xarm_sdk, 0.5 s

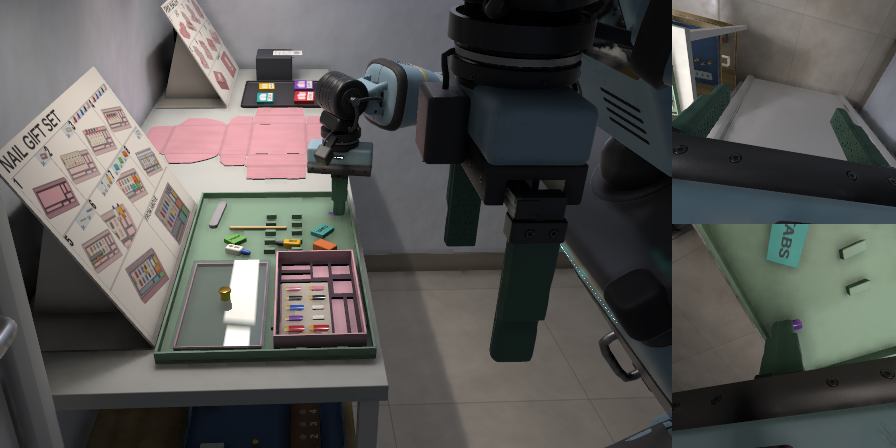R 428 -470 20, 0 0 -100, 99 -16 0, 0. L 387 261 332, 0 0 -100, 0 100 0, 110. Base. Camera 494 582 536, -5 -88 -46, -100 5 2
right.set_servo_cartesian([427.9, -469.6, 20.4, 179.9, 0.2, 80.8])
right.set_gripper_position(0)
left.set_servo_cartesian([386.7, 261.1, 332.5, -180.0, 0.1, 180.0])
left.set_gripper_position(850)
base.move(0.0, 0.0, 0.0)

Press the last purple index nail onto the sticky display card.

right.set_servo_cartesian([438.8, -470.2, 19.4, 179.8, 0.2, 80.8])
left.set_servo_cartesian([387.0, 261.0, 332.4, -180.0, 0.0, 180.0])
base.move(0.1, 0.0, 0.0)
